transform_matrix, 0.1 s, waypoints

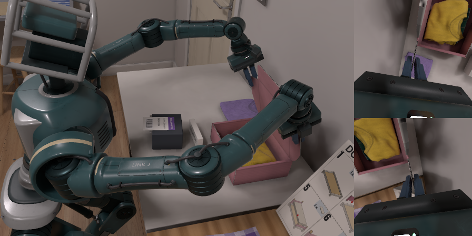R 674 -180 211, 39 20 -90, 92 1 40, 8. L 669 132 213, 39 -22 -90, -92 -1 -39, 9. Base. Camera 154 -796 830, 20 77 -61, 97 -22 3
right matrix: -0.089 0.916 0.392 0.674 0.980 0.010 0.200 -0.180 0.179 0.402 -0.898 0.211; gripper: 0.008
left matrix: -0.076 -0.919 0.386 0.669 -0.976 -0.010 -0.215 0.132 0.202 -0.394 -0.897 0.213; gripper: 0.009
base: 0.000 0.000 0.000

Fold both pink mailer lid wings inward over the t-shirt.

right matrix: -0.091 0.914 0.396 0.675 0.980 0.011 0.199 -0.180 0.178 0.406 -0.896 0.210; gripper: 0.006
left matrix: -0.077 -0.914 0.399 0.671 -0.976 -0.013 -0.218 0.132 0.204 -0.407 -0.890 0.212; gripper: 0.006
